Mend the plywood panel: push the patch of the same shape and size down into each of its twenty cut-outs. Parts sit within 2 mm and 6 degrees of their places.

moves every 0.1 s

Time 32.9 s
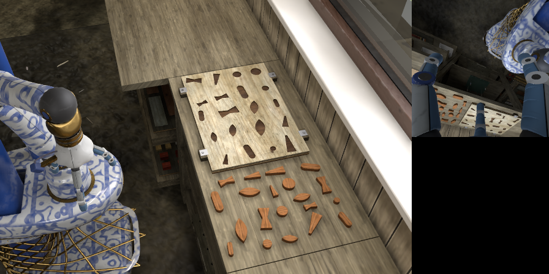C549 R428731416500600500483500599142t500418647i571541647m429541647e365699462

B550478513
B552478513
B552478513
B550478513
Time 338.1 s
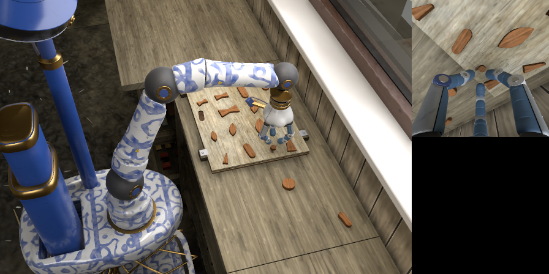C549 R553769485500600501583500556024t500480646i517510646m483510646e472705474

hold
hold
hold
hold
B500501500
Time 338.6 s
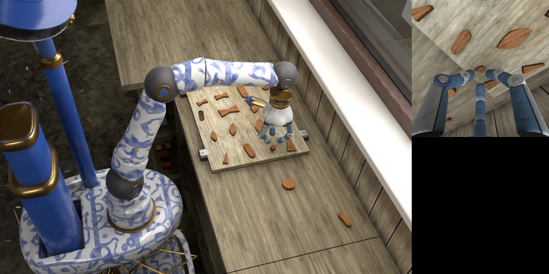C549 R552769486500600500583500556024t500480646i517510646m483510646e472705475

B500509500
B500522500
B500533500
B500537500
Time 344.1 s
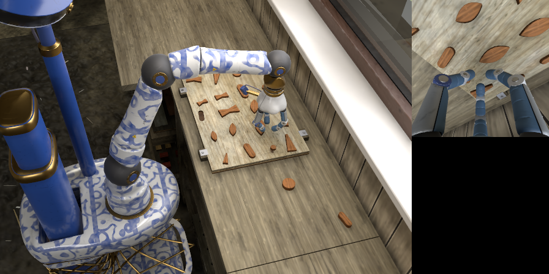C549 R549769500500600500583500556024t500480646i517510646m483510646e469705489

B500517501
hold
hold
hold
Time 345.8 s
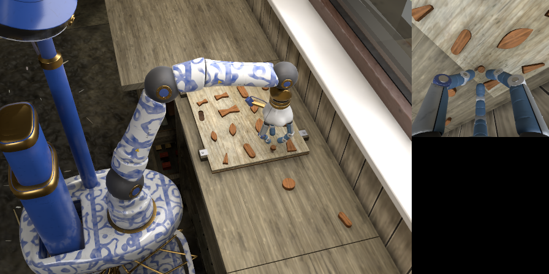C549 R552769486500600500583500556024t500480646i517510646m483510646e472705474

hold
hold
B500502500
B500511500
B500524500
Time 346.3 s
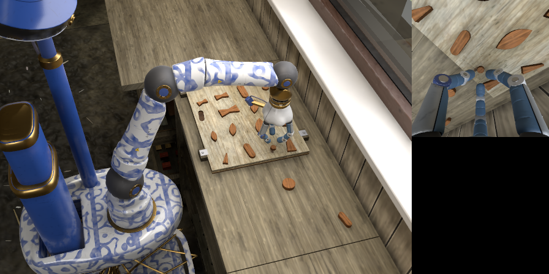C549 R552769486500600500583500556024t500480646i517510646m483510646e472705476

B500534499
B500537499
B500533500
B500523500
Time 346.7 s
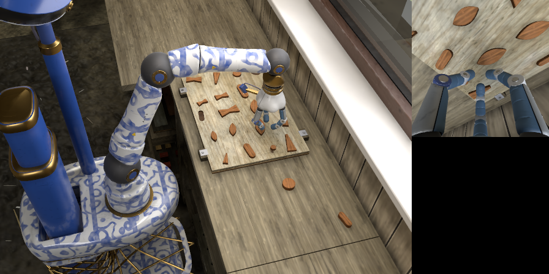C549 R549769500500600500583500556024t500480646i517510646m483510646e468705490

hold
hold
B500500500
B500496500
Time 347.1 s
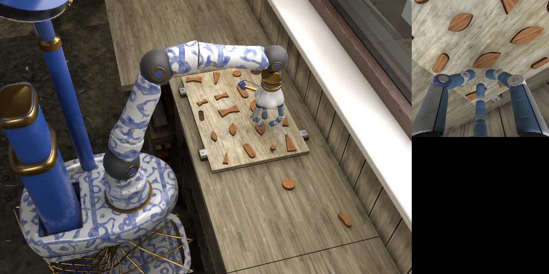C549 R548769503500600500583500556024t500480646i517510646m483510646e467705493

B500484500
B500469500
B500460501
B500461501
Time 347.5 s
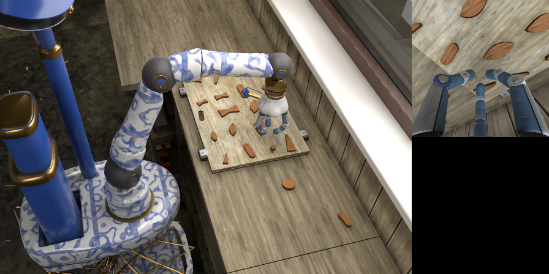C549 R550769493500600500583500556024t500480646i517510646m483510646e470705482

B500471500
B500486500
hold
hold
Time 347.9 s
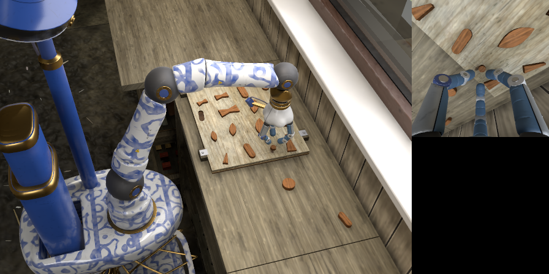C549 R553769485500600500583500556024t500480646i517510646m483510646e472705474

hold
hold
hold
B500503500
B500512500
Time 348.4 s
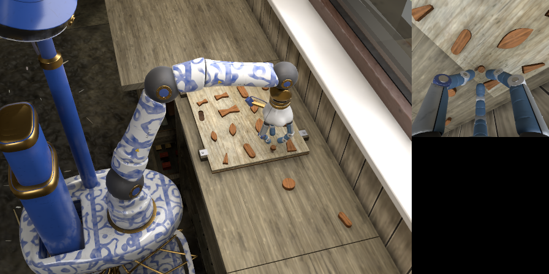C549 R552769486500600500583500556024t500480646i517510646m483510646e472705475

B500525500
B500534500
B500537500
B500533500
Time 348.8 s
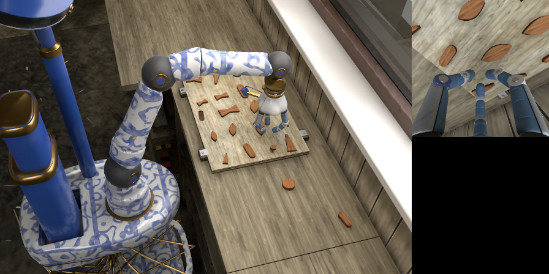C549 R549769498500600500583500556024t500480646i517510646m483510646e469705487

B500523500
hold
hold
B500500500
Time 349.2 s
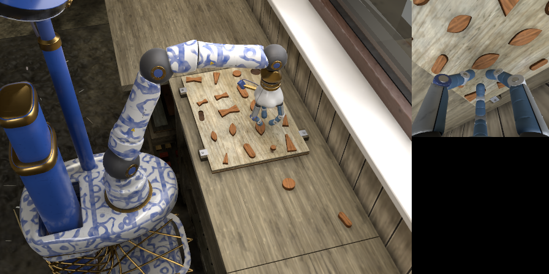C549 R547769504500600500583500556024t500480646i517510646m483510646e467705493

B500496500
B500484500
B500468500
B500460500
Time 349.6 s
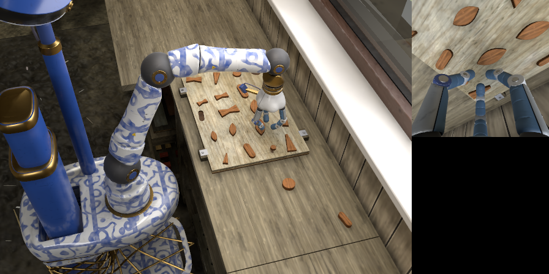C549 R549769498500600500583500556024t500480646i517510646m483510646e469705486

B500461500
B500471500
B500486500
hold
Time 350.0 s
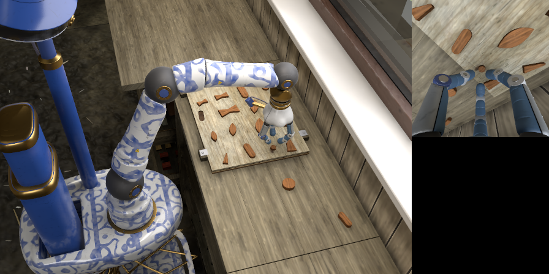C549 R553769485500600501583500556024t500480646i517510646m483510646e472705474

hold
hold
hold
hold
B500503500
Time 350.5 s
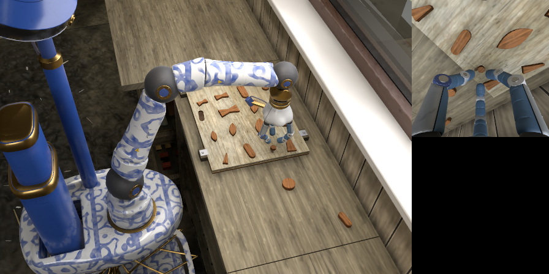C549 R552769486500600500583500556024t500480646i517510646m483510646e472705475

B500512500
B500525499
B500535499
B500537499
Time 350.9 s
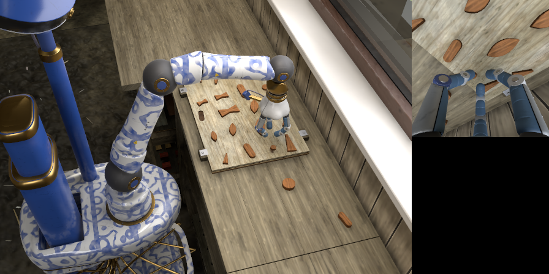C549 R550769494500600500583500556024t500480646i517510646m483510646e470705484

B500532500
B500521500
hold
hold
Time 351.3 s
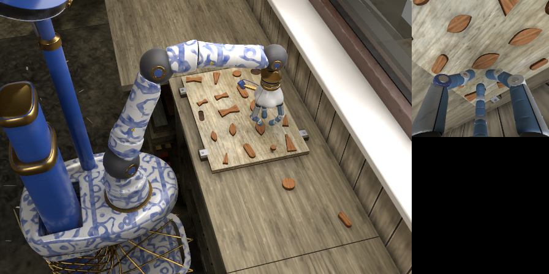C549 R547769504500600500583500556024t500480646i517510646m483510646e467705493

hold
hold
hold
hold
B500497500
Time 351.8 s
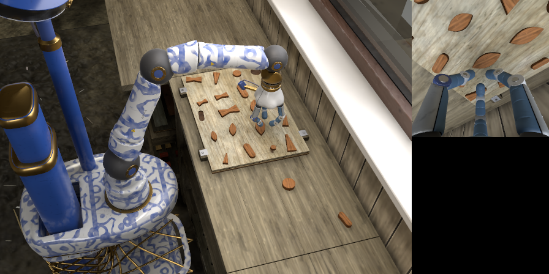C549 R548769503500600500583500556024t500480646i517510646m483510646e468705493

B500487500
B500473500
B500462500
B500460500
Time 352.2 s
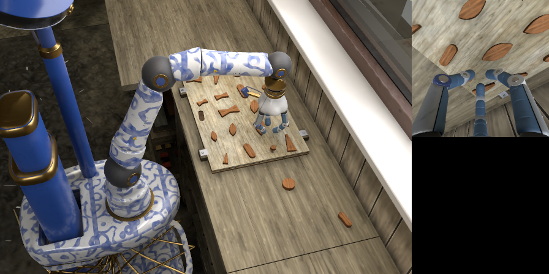C549 R550769494500600500583500556024t500480646i517510646m483510646e470705483

B500468501
B500483501
hold
hold
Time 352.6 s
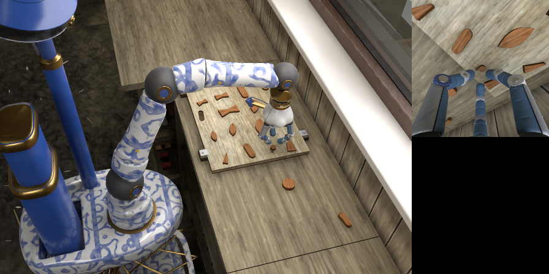C549 R552769485500600500583500556024t500480646i517510646m483510646e472705474

hold
hold
hold
B500502500
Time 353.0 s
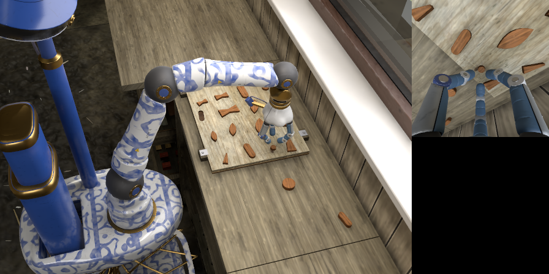C549 R552769485500600500583500556024t500480646i517510646m483510646e472705474

B500510500
B500522500
B500533500
B500537500
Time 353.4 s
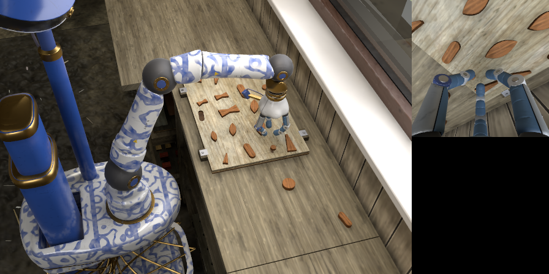C549 R550769496500600500583500556024t500480646i517510646m483510646e470705483

B500534500
B500525500
B500512500
hold
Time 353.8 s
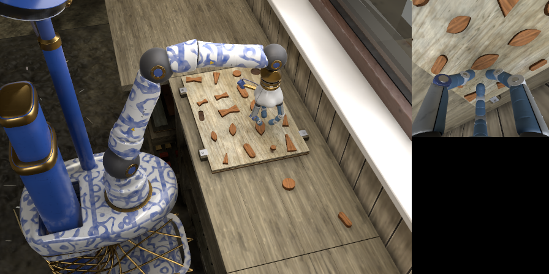C549 R547769505500600500583500556024t500480646i517510646m483510646e467705493

hold
hold
hold
hold
B500497500
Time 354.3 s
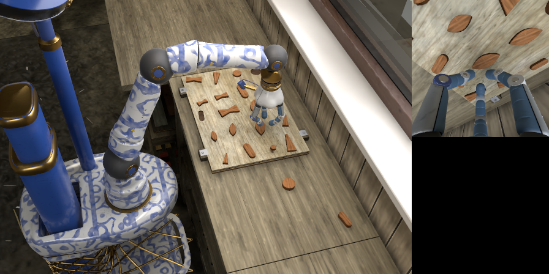C549 R547769504500600500583500556024t500480646i517510646m483510646e467705493

B500486500
B500471500
B500461500
B500460500
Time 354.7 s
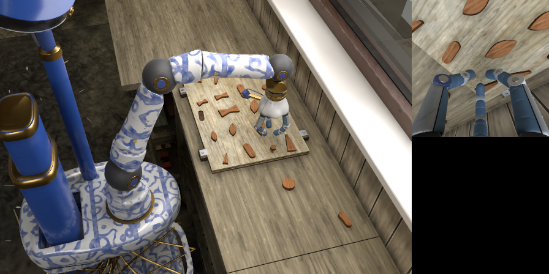C549 R550769494500600500583500556024t500480646i517510646m483510646e470705483

B500468500
B500483500
hold
hold
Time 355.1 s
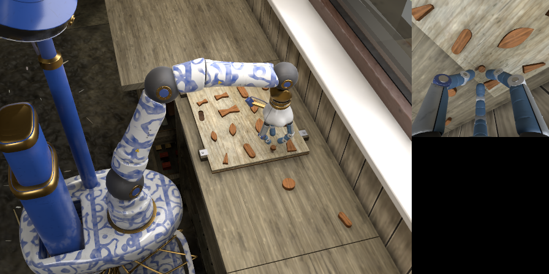C549 R552769485500600500583500556024t500480646i517510646m483510646e472705474

hold
hold
hold
B500502500
B500510500
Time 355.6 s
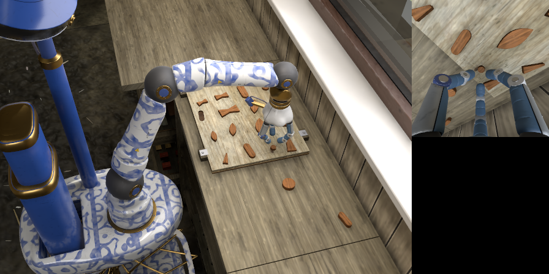C549 R552769486500600500583500556024t500480646i517510646m483510646e472705475

B500523500
B500533499
B500537499
B500534500
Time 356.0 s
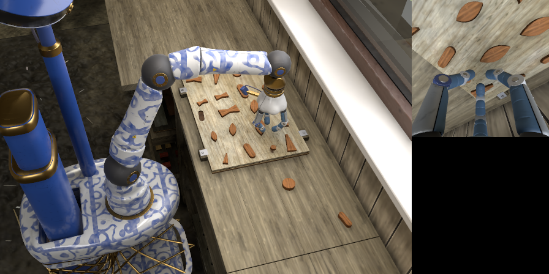C549 R549769498500600500583500556024t500480646i517510646m483510646e469705487

B500525500
hold
hold
hold
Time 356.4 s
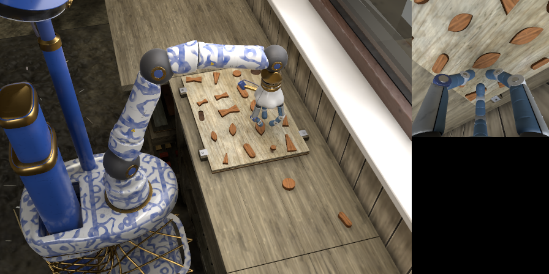C549 R548769503500600500583500556024t500480646i517510646m483510646e467705493

hold
hold
hold
B500496500
B500484500
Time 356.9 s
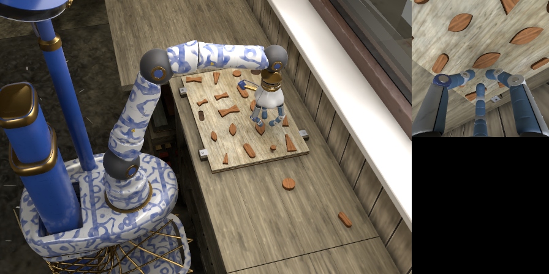C549 R548769503500600500583500556024t500480646i517510646m483510646e468705492

B500470500
B500461501
B500461501
B500470501
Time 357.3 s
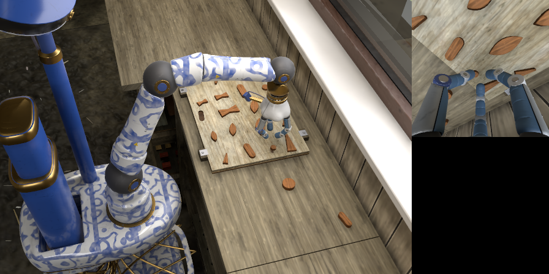C549 R551769489500600500583500556024t500480646i517510646m483510646e471705478

B500486500
hold
hold
hold
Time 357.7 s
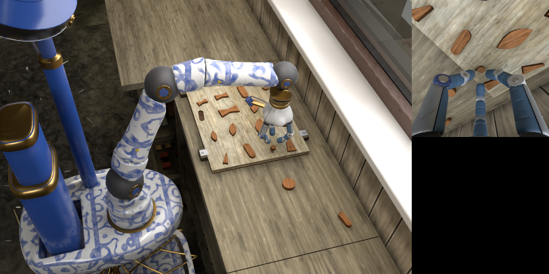C549 R552769486500600500583500556024t500480646i517510646m483510646e472705474

hold
hold
B500503500
B500512500
B500525500
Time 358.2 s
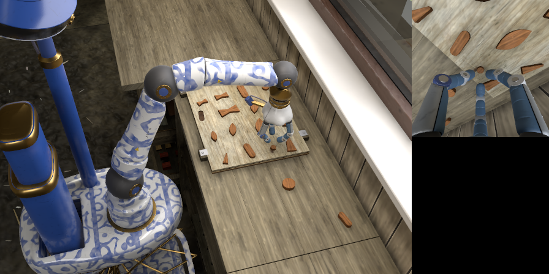C549 R552769487500600500583500556024t500480646i517510646m483510646e472705476

B500535499
B500537499
B500532499
B500520500
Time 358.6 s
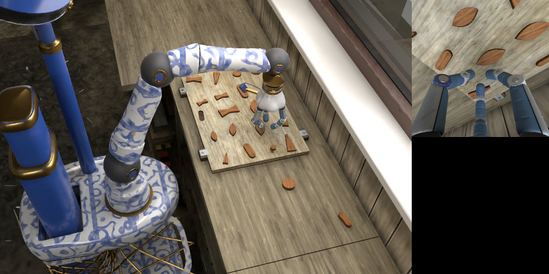C549 R548769502500600500583500556024t500480646i517510646m483510646e468705491

hold
hold
hold
hold
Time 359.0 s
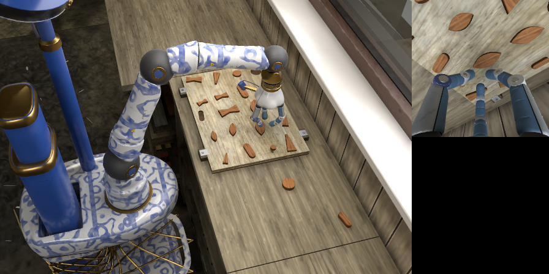C549 R548769503500600500583500556024t500480646i517510646m483510646e468705492

hold
hold
B500493500
B500480500
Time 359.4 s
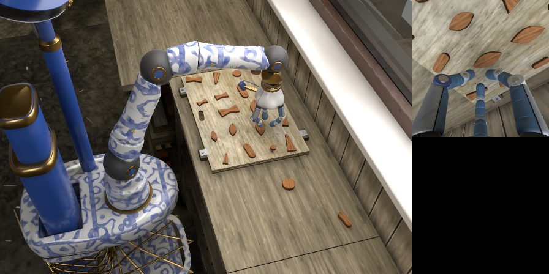C549 R548769502500600500583500556024t500480646i517510646m483510646e468705491

B500466501
B500460501
B500464500
B500476500
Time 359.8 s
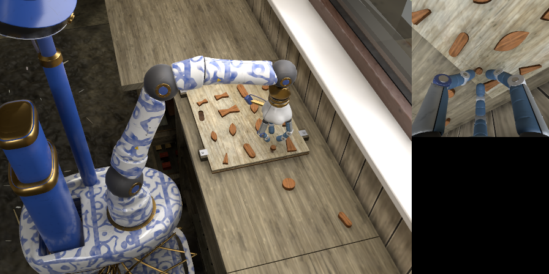C549 R552769486500600500583500556024t500480646i517510646m483510646e472705477

hold
hold
hold
hold
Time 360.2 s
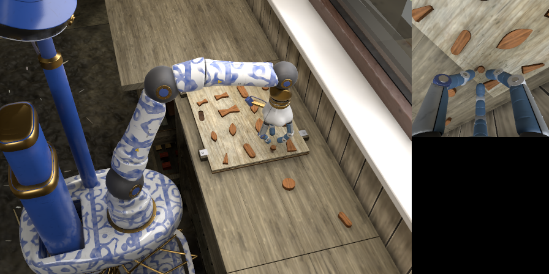C549 R552769486500600500583500556024t500480646i517510646m483510646e472705475

hold
hold
B500502500
B500510500
B500523500
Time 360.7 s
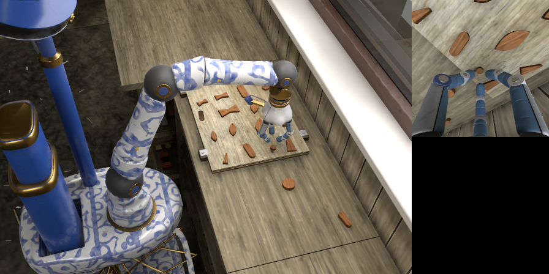C549 R552769487500600500583500556024t500480646i517510646m483510646e472705476

B500534499
B500537499
B500534499
B500524500
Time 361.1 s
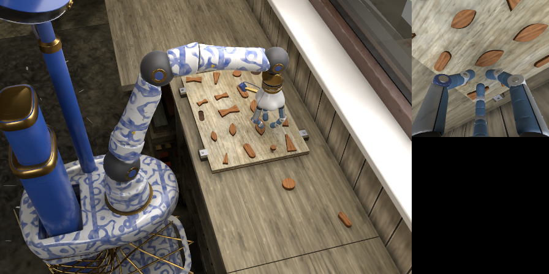C549 R548769501500600500583500556024t500480646i517510646m483510646e468705490

B500511500
hold
hold
hold
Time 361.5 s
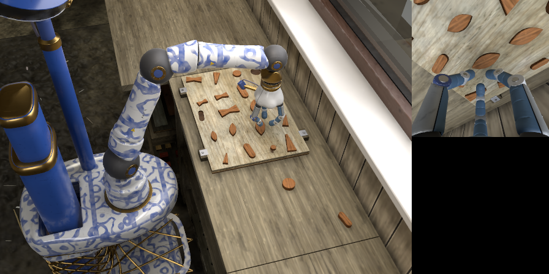C549 R547769504500600500583500556024t500480646i517510646m483510646e467705493

hold
hold
B500496500
B500484500
B500470501
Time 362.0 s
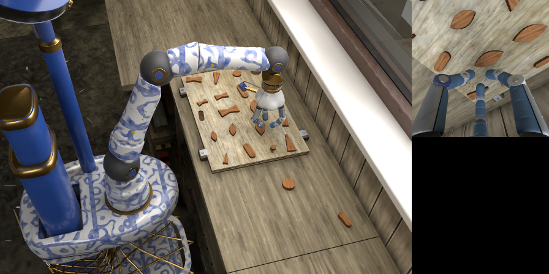C549 R548769500500600500583500556024t500480646i517510646m483510646e468705490

B500460501
B500460501
B500470500
B500485500
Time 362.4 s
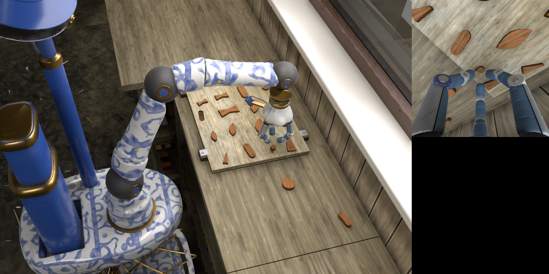C549 R552769485500600500583500556024t500480646i517510646m483510646e472705475

hold
hold
hold
hold
hold
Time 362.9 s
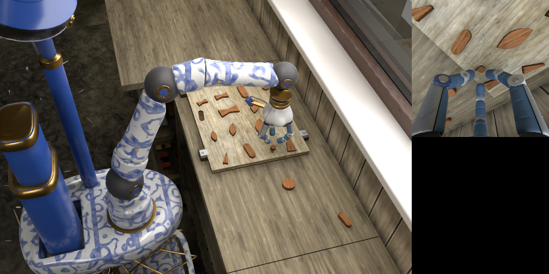C549 R552769485500600500583500556024t500480646i517510646m483510646e472705474

B500506500
B500518500
B500530500
B500537500
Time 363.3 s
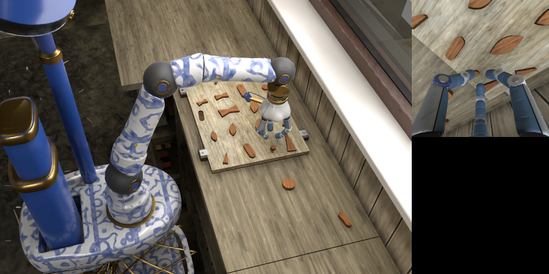C549 R550769492500600500583500556024t500480646i517510646m483510646e470705481

B500536500
B500529500
B500516500
hold
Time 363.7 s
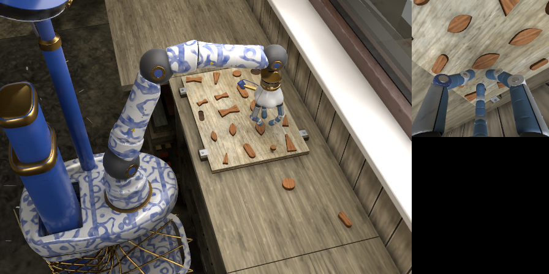C549 R547769505500600500583500556024t500480646i517510646m483510646e467705493

hold
hold
hold
hold
